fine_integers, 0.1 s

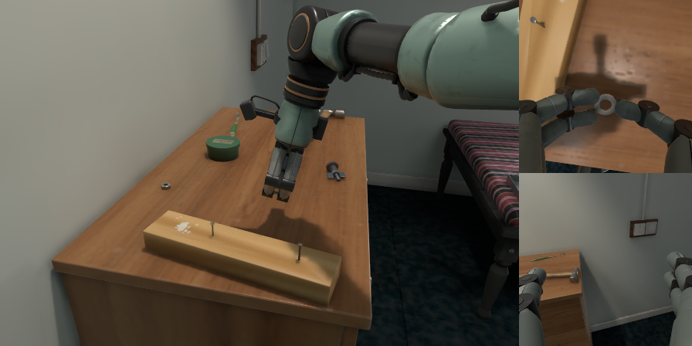R 624 -257 1172, 85 53 -7, 53 -85 1, 126, tips 0 -75 146, 12 74 147, -12 74 147. L 412 503 1021, 12 19 -97, 77 -64 -3, 15, tips 0 18 130, 12 -14 131, -12 -15 130. Camera -17 803 1311, 76 -48 -44, -53 -85 1
62447,-25660,117160,-19792,-5749,-18467,12610,0,-7487,14559,1152,7361,14675,-1152,7361,14675,41235,50258,102082,-27218,-12717,-2864,1522,0,1780,12956,1152,-1382,13055,-1151,-1521,12996

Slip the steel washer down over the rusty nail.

62437,-25676,117158,-19799,-5745,-18467,12610,0,-7487,14559,1152,7361,14675,-1151,7361,14675,38364,51077,102777,-25913,-14515,-2767,52,0,1472,12817,1152,-1134,12988,-1151,-1310,12918
